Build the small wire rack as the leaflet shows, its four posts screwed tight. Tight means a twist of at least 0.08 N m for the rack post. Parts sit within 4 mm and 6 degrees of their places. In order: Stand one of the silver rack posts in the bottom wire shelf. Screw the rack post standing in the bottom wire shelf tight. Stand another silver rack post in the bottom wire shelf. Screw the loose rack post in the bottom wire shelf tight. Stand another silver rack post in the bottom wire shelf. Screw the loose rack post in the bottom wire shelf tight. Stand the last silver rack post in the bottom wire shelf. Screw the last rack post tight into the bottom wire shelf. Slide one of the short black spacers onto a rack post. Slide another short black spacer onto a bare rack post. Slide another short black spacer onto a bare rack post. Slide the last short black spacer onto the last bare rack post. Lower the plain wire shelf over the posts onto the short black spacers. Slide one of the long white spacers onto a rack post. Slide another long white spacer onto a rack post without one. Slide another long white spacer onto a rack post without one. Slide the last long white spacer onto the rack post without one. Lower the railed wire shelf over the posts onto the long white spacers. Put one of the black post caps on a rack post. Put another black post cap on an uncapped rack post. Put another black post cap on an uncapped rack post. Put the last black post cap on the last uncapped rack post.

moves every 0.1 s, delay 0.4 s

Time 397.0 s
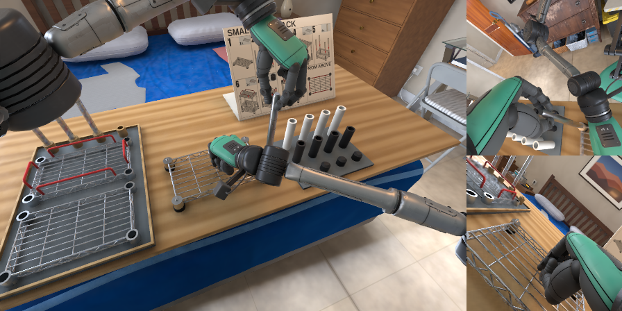C547 R482613344474592530441460570000t521544580i517551625m506544574r490540566l478538560e584570273 L516558339501600501416500554011t515468625i524443625m506440625r490457556l478458551e436526302 E506539

L501500502500448499500r500503504l501501504
L501500501500449499500r500502504l500500502
L500502502500448500500l500500502e516466493
L500501502500446500500
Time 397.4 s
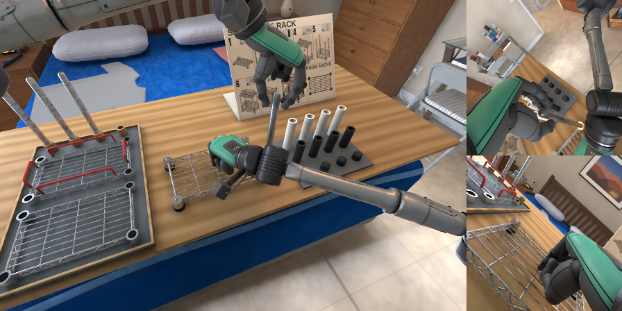C547 R482613343474592530441460570000t521544580i517551625m506544574r490540566l478538560e584570273 L516559339499600501401499485023t515473624i524435625m506434625r490458558l478459552e419521299 E506539

L501501503499444500500r500500502
L501500503499442501500r500499502l500500502e547479499
L500500503500442501500
L500500502500441501500e559489497
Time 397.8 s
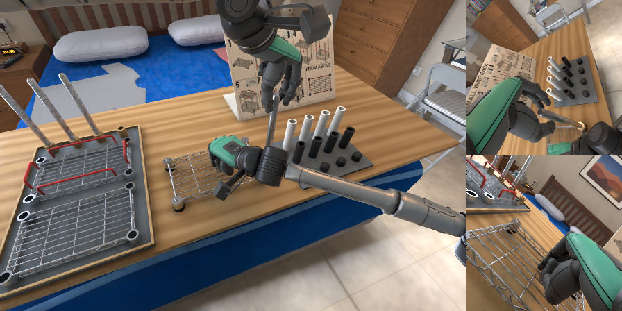C547 R482613344474592530441460570000t521544580i517551625m506544574r490540566l478538560e584570273 L517559339500600501436501423026t515474625i524433625m506433625r490461564l478460556e419508295 E506539

Ri500499499 L501501502499441501500l501501501
L501501502499441501500
L501501502499442501500e550531505
L501502501499447501500t500498500e544537505
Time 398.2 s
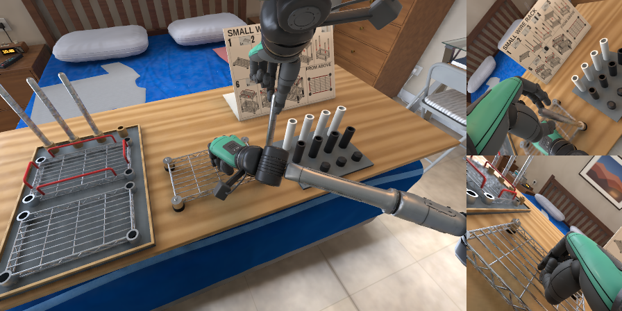C547 R482613344474592530441460570000t521544580i517552626m506544574r490540566l478538560e584570273 L517558340500600501509501400026t515474625i524433625m506433625r490460566l478460559e436499294 E506539

L499504501498457501500t501494499i499502500m500502500r500500499l500499499e539523498
L499503501499469501500t500498500i500501500m500501500r500499500l500499500e531506491
Ri500499499 L500500501499482501500t500498500i500501500r500499500e520499490
L501500501499491500500t500495499i500503499m500503499r500500499l500500499
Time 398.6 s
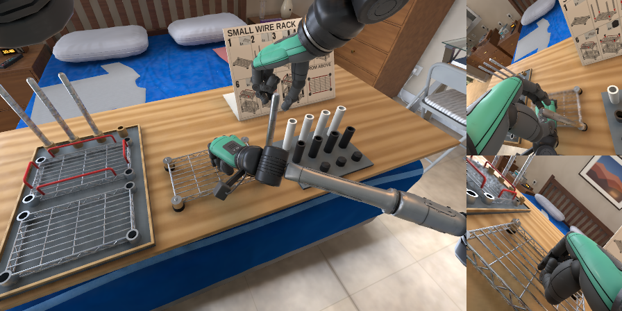C547 R481613344474592530441460570000t521544580i517552626m506544574r490540566l478538560e583570273 L517558340500600501579500438026t515474625i524433625m506433625r490460566l479461560e457503294 E506539

Lt500499500i500501500m500501500r500501500l500501500
L499502502t500496499i500502500m500502500r500500499l500500499
L499501501500500500500t500503501i500500501m500500501r500500501l500500501
hold
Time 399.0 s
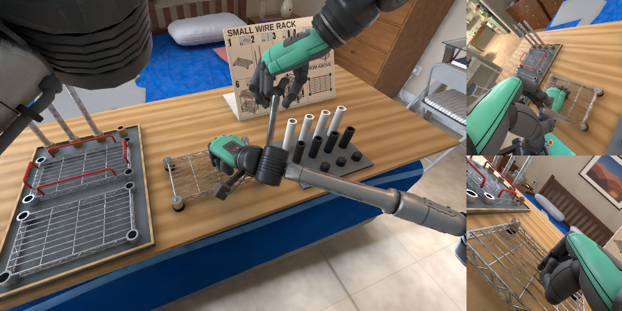C547 R481613344474592530441460570000t521544580i517551625m506544574r490540566l478538560e583570273 L517559339499600500598501480022t515471624i524434625m506434625r490459566l479460560e469509292 E506539

L500501502
Lt500501500
L498501501
L497501501t500494500i500506500m500506500
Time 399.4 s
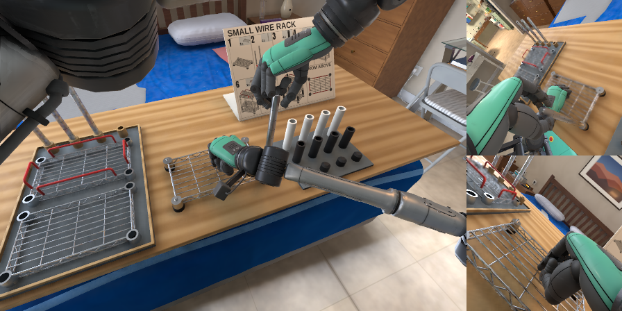C547 R481613344474592530441460570000t521544580i517551625m506544574r490540566l478538560e584570273 L517559339500600500599500483017t515468624i524436625m506436625r490460565l478461559e470509292 E506539

hold
L499501502499501500500t500495500i500507500m500506500
Ri500499499 L500501502499502500500t500499500i500503500m500506500
L500501502500503500500i500502499m500506499
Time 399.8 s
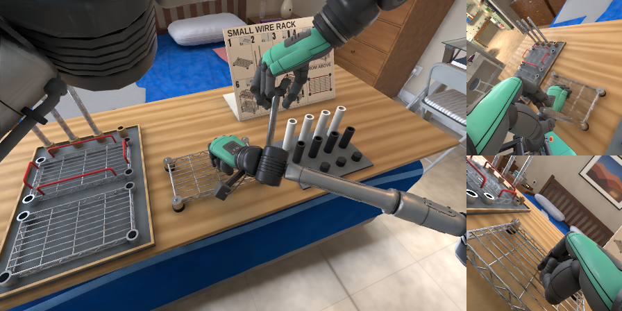C547 R481613344474592530441460570000t521544580i517551625m506544574r490540566l478538560e583570273 L517559339499600500599500483019t515470625i524436626m506436626r490460566l478461560e470509292 E506539

L500501502500505500500t500498499i499503499m500501499
Ri500499499 L500501502500510500500t500492498i499506498m500502498r500500499l501500499e491498503
L499501502500519500500t501488497i499508498m500504498r500500497l501500497e481500508
L499501502500531499500e468501512
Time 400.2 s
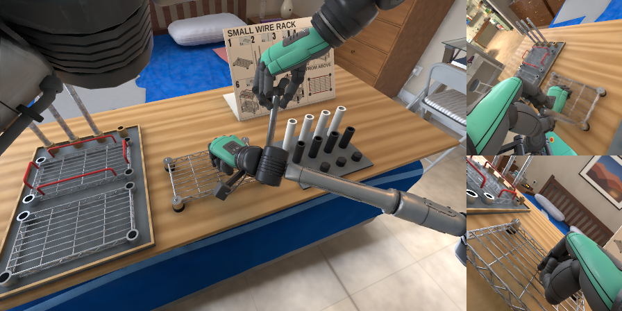C547 R482613344474592530441460570000t521544580i517551625m506544574r490540566l478538560e584570273 L516558339499600499598500482010t515467625i524441626m506443626r490460566l478461560e469508292 E506539

L498501503499544499500r500500497l501500497
R502516500 L498501503499553499500m500504498r500500497l501500498
L498501502500557500500t501487496i498507498m500505498r500500497l500500498
Ri500500499 L498501502500557499500t501486495i498508497r500500497l500500498
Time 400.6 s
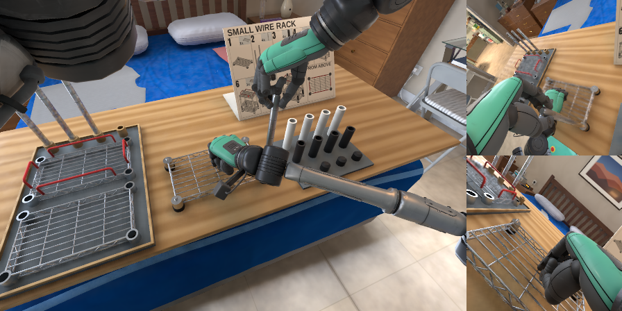C547 R481613344474592530441460570000t521544580i517550625m506544574r490540566l478538560e583570273 L516558339499600500593501463008t515466625i525442626m506444625r490460564l479461558e465508293 E506539

L498501503500557499500t501485495m499505497r500500497l500500498
L498501504499557499500l500499498
L499501504499557500500r500499498l500499498
L499501504500556499500r500499498l500499498e459519497
